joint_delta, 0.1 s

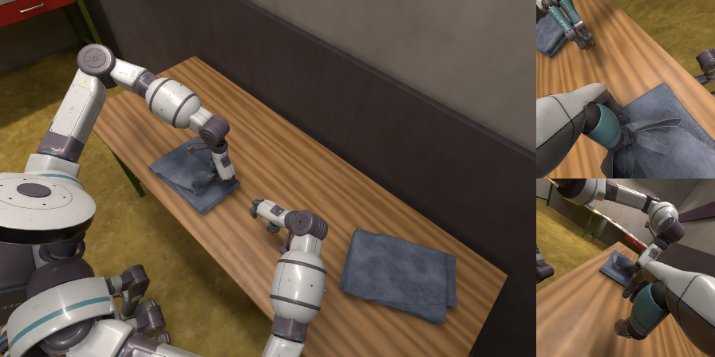R joints 113 52 -70 99 129 -73 -62, 690 -133 119, -6 26 -96, -23 94 26, 50, tips 21 23 153, 29 93 154, 6 93 154. L joints -24 137 58 112 110 -63 -17, 648 154 85, -11 44 -89, -21 87 45, 2, tips 22 -40 155, 31 -63 155, 6 -62 155. Torso joints 277. Base. Camera 425 -530 1102, 32 46 -83, 85 -53 3

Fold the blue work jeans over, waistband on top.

Rt500499500i500500500m500501499 L492512499495496509507498t504462486i498522490m501510494 B500500500
